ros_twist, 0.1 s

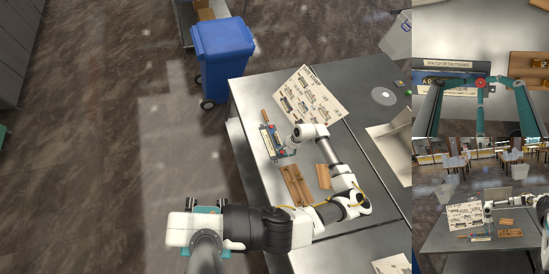R 461 -472 900, 0 0 -100, -98 22 0, 25, tips 0 -20 199, 17 10 199, -13 8 200. Base. Camera 36 -9 1997, 42 2 -91, 4 -100 -1

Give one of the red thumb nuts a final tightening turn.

twist: {linear: {x: 0.000, y: 0.000, z: 0.000}, angular: {x: 0.00, y: 0.00, z: 0.00}}
gripper: {position: 0.006}
thumb: {thumb_x: 0.000, thumb_y: 0.039, thumb_z: -0.023}
index: {index_x: -0.053, index_y: -0.029, index_z: -0.032}
middle: {middle_x: 0.050, middle_y: -0.021, middle_z: -0.026}
cmd_vel: {linear: {x: 0.000, y: 0.000}, angular: {z: 0.00}}
